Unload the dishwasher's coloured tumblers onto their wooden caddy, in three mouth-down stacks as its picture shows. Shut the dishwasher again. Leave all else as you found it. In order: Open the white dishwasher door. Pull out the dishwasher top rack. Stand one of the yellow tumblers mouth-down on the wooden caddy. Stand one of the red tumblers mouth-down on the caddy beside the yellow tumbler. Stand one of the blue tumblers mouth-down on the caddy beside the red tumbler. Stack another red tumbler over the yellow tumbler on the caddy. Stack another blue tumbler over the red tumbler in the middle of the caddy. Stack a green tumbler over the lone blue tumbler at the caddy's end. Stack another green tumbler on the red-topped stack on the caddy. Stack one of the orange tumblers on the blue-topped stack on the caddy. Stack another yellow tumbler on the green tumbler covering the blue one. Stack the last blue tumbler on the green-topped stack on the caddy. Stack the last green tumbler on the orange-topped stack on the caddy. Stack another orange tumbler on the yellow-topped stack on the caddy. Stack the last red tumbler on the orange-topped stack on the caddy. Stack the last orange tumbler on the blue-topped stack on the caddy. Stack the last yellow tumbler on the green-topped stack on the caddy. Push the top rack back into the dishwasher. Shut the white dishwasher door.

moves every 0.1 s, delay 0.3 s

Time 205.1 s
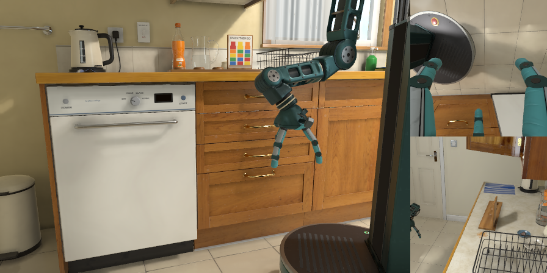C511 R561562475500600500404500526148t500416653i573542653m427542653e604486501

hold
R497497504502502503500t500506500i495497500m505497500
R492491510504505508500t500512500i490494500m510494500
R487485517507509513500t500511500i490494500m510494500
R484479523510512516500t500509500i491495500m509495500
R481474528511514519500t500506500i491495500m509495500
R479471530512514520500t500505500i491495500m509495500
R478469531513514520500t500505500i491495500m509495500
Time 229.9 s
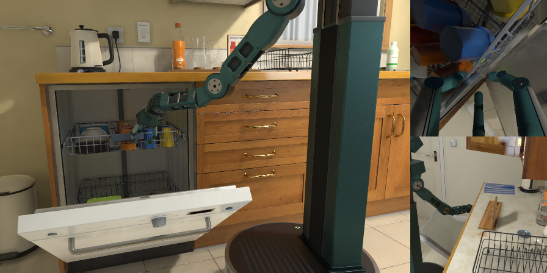C511 R427569586462587530533543416045t500467653i526515653m474515652e511509527

R521498435494501493500
R521498436494501493500t500507498
R520499437495501494500
R520499437495501494500t500506498
R521499437495501494500
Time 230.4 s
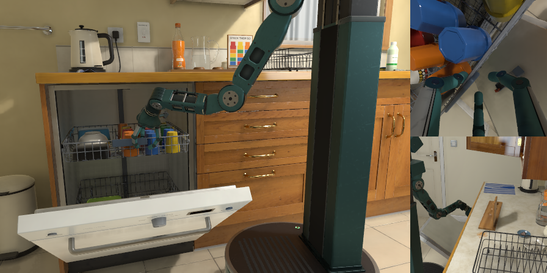C511 R436568555472593523534532411043t500469653i526515653m474515652e521519512

R520499437496501494500
R520499438497501495500
R520499438497501496500
R520499440497500496500
R520500443497500497500t500504499
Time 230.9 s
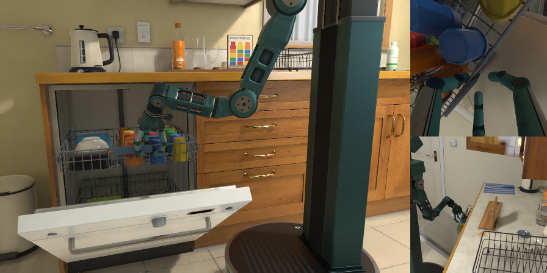C511 R446567521482597516534521409042t500471652i526515653m474515652e528523501

R517500450498500497500
R514499459t500503499
R510499469t500502499
R507500479498500499500t500501499
R503500489
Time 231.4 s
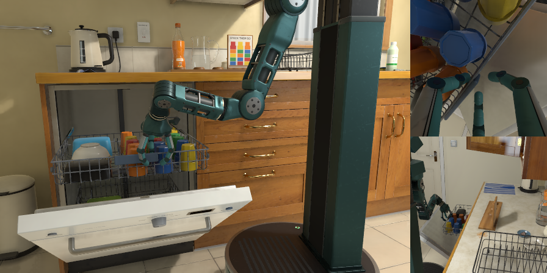C511 R456567491487598513535516408041t500473652i526515653m474515652e531523491

Rt500499500
R500500499
hold
R500497500t500497501i502501500m497501500
R500484500t500490501i507504500m493504500
R499470501t500483500i511507500m488507500
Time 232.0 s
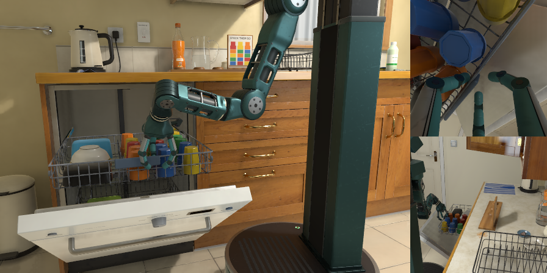C511 R458567484488599511535514407042t500472652i526515653m474515652e531523488

R496464506501499500500t500487500
R492466513502498500500t500494500
R484472527503497500500m498501500
R477478541504496500500
R472484551505495501500
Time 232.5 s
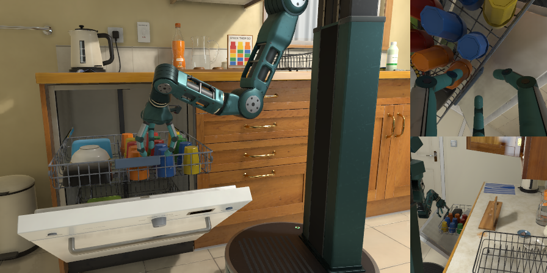C511 R457555485488599512536515408068t500456652i536521653m464521653e529522487

R470487555505494501500
R469491557505493501500
R468493557506493501500
R469497557506494501500
R469499556506494502500
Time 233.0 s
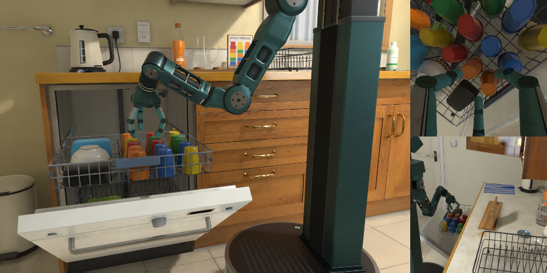C511 R444545510486597517544522413070t500456653i537522653m463522652e521519494

R471505552505494502500
R476511545504495502500
R484520530503496501500
R491525515502498501500
R497519504
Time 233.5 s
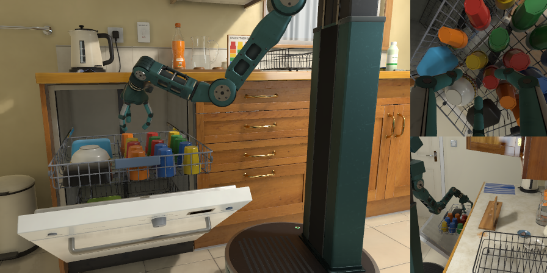C511 R429545539483595525553530421070t500456653i537522653m463522652e512514505

R499507500
hold
hold
R501509503t500503500i497498500m502499500
R502518506t500505500i495497500m504497500
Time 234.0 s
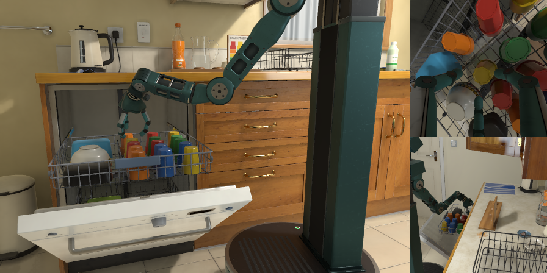C511 R426552546482595527555532423070t500456653i537522653m463522652e511513508

R503523505t500505500
R501521502t500505500i495497500m504497500
R500518501t500505500i495497500m504497500
R500513500t500505500i495497500m504497500
R500507500t500505500i495497500m504497500
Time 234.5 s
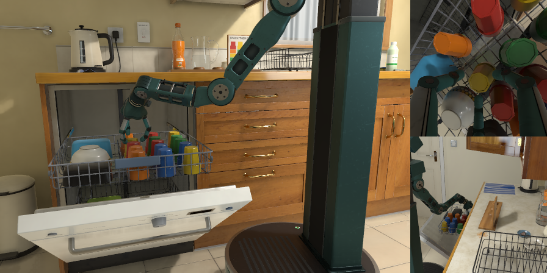C511 R426560547482595527555532423061t500461653i533519653m466520653e512514509

Rt500505500i495497500m504497500
Rt500501500i499499500m501499500
Rt500504498i494496497m505497498
Rt500509497i489493495m511494496
Rt500512496i485491494m515491495
Rm514492495
